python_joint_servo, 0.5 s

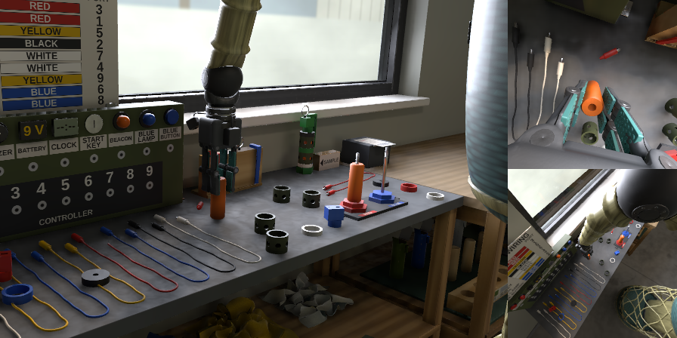R joints 117 -14 -8 98 37 -24 -13, 745 -171 82, 0 0 -100, -21 -98 0, 29. Torso joints 844. Base. Camera 5 784 423, 54 -80 -24, -82 -57 5
arm.servo_j([2.048, -0.248, -0.141, 1.707, 0.641, -0.411, -0.232])
arm.gripper.move(0.029)
torso.move(0.844)
base.move(0.000, 0.000, 0.000)

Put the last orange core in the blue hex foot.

arm.servo_j([2.156, -0.167, -0.147, 1.841, 0.612, -0.379, -0.309])
arm.gripper.move(0.000)
